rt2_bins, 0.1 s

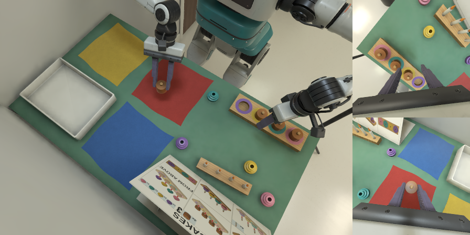R 464 -16 875, 39 18 -90, 42 -91 0, 40. L 334 377 874, 1 -12 -99, 85 -53 7, 68. Base. Camera 749 289 1590, -28 -23 -93, -64 77 0

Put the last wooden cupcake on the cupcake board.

0 128 128 128 128 128 128 191 132 129 125 126 126 129 120 128 128 128
